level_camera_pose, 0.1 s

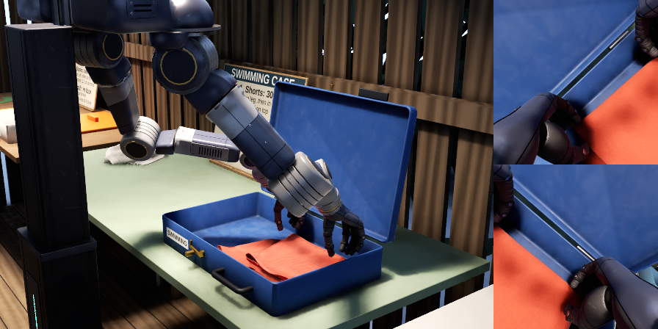R 219 648 1454, -5 100 -4, 78 6 62, 28, tips 15 27 124, 21 70 125, 4 70 125, -12 69 121, -28 71 109. L 108 647 1621, -6 100 -3, -89 -7 -45, 35, tips 15 -22 125, 21 -72 125, 4 -72 125, -13 -72 122, -27 -74 109. Base. Camera 716, 0 28 96, 100 1 0
R555662613495600496578506562028t500500500i500500500m500500500r500500500l500500500 L527662655494600497411493455035t500500500i500500500m500500500r500500500l500500500 B500500500

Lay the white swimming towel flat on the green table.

R551657612496600497575505566034t499495500i500501500m500502500r500503500l500504500 L524657652496600498410495457034m500501500
